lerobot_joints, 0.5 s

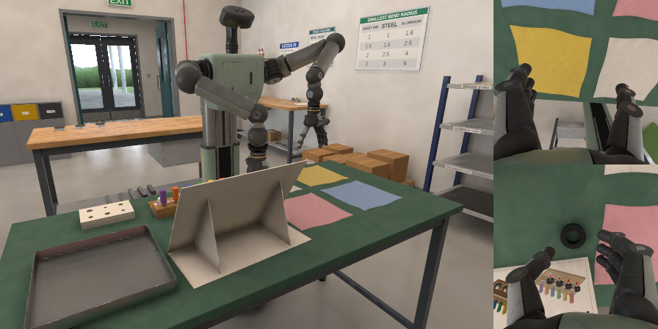R joints 89 26 -114 77 -64 5 52, 594 -179 74, 0 3 -100, 0 100 3, 67, tips 0 -43 145, 23 41 146, 0 41 146, -23 42 146. L joints 124 40 -138 127 -56 7 -102, 427 229 195, 0 0 -100, 0 -100 0, 126, tips 0 76 145, 23 -74 147, 0 -74 147, -23 -74 147. Torso joints 827. Base. Camera 1500 -772 537, -82 49 -30, 51 86 0
{"right_j1.pos": 88.6, "right_j2.pos": 26.0, "right_j3.pos": -114.3, "right_j4.pos": 76.9, "right_j5.pos": -63.6, "right_j6.pos": 5.0, "right_j7.pos": 52.4, "right_grip.pos": 53, "right_thumb_x.pos": 0.0, "right_thumb_y.pos": -43.2, "right_thumb_z.pos": 144.7, "right_index_x.pos": 23.0, "right_index_y.pos": 41.1, "right_index_z.pos": 145.9, "right_middle_x.pos": 0.0, "right_middle_y.pos": 41.1, "right_middle_z.pos": 146.1, "right_ring_x.pos": -23.0, "right_ring_y.pos": 41.6, "right_ring_z.pos": 146.4, "left_j1.pos": 124.0, "left_j2.pos": 40.0, "left_j3.pos": -138.0, "left_j4.pos": 126.5, "left_j5.pos": -55.9, "left_j6.pos": 6.9, "left_j7.pos": -102.3, "left_grip.pos": 100, "left_thumb_x.pos": 0.0, "left_thumb_y.pos": 75.7, "left_thumb_z.pos": 144.9, "left_index_x.pos": 23.0, "left_index_y.pos": -74.0, "left_index_z.pos": 146.6, "left_middle_x.pos": 0.0, "left_middle_y.pos": -74.0, "left_middle_z.pos": 146.6, "left_ring_x.pos": -23.0, "left_ring_y.pos": -74.0, "left_ring_z.pos": 146.6, "t1.pos": 827.4, "forward.pos": 0.0, "left.pos": 0.0, "turn_left.pos": 0.0}

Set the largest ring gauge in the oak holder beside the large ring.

{"right_j1.pos": 87.7, "right_j2.pos": 25.7, "right_j3.pos": -114.5, "right_j4.pos": 76.2, "right_j5.pos": -62.9, "right_j6.pos": 4.6, "right_j7.pos": 52.1, "right_grip.pos": 54, "right_thumb_x.pos": 0.0, "right_thumb_y.pos": -43.2, "right_thumb_z.pos": 144.8, "right_index_x.pos": 23.0, "right_index_y.pos": 41.5, "right_index_z.pos": 145.9, "right_middle_x.pos": 0.0, "right_middle_y.pos": 41.6, "right_middle_z.pos": 146.1, "right_ring_x.pos": -23.0, "right_ring_y.pos": 41.9, "right_ring_z.pos": 146.4, "left_j1.pos": 124.0, "left_j2.pos": 40.0, "left_j3.pos": -138.0, "left_j4.pos": 126.5, "left_j5.pos": -55.9, "left_j6.pos": 6.9, "left_j7.pos": -102.3, "left_grip.pos": 100, "left_thumb_x.pos": 0.0, "left_thumb_y.pos": 75.7, "left_thumb_z.pos": 144.9, "left_index_x.pos": 23.0, "left_index_y.pos": -74.0, "left_index_z.pos": 146.6, "left_middle_x.pos": 0.0, "left_middle_y.pos": -74.0, "left_middle_z.pos": 146.6, "left_ring_x.pos": -23.0, "left_ring_y.pos": -74.0, "left_ring_z.pos": 146.6, "t1.pos": 827.4, "forward.pos": -0.1, "left.pos": 0.0, "turn_left.pos": 0.0}
